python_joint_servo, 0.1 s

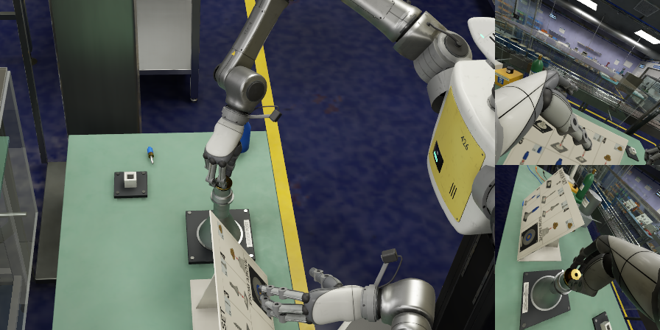R joints 107 61 -131 103 -46 10 151, 601 -151 229, 0 -1 -100, 63 78 -1, 21, tips 15 31 134, 26 67 136, 6 68 135, -11 46 60. L joints 7 47 23 130 -119 63 -108, 535 278 395, 46 -77 -44, -88 -46 -12, 104, tips 9 10 133, 25 -112 135, 6 -113 135, -11 -113 131. Torso joints 789. Base. Camera 817 1113 1595, -15 -68 -72, -99 14 7
right.servo_j([1.865, 1.071, -2.295, 1.802, -0.809, 0.177, 2.644])
right.gripper.move(0.021)
right.move_thumb(0.015, 0.031, 0.134)
right.move_index(0.026, 0.067, 0.136)
right.move_middle(0.006, 0.068, 0.135)
right.move_ring(-0.011, 0.046, 0.060)
left.servo_j([0.116, 0.825, 0.395, 2.276, -2.070, 1.100, -1.882])
left.gripper.move(0.104)
left.move_thumb(0.009, 0.010, 0.133)
left.move_index(0.025, -0.112, 0.135)
left.move_middle(0.006, -0.113, 0.135)
left.move_ring(-0.011, -0.113, 0.131)
torso.move(0.789)
base.move(0.000, 0.000, 0.000)

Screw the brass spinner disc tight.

right.servo_j([1.600, 1.122, -1.936, 1.670, -0.715, 0.533, 2.124])
right.gripper.move(0.027)
right.move_thumb(0.014, 0.027, 0.134)
right.move_index(0.026, 0.073, 0.136)
right.move_middle(0.006, 0.074, 0.135)
right.move_ring(-0.011, 0.046, 0.061)
left.servo_j([0.116, 0.825, 0.395, 2.273, -2.069, 1.099, -1.883])
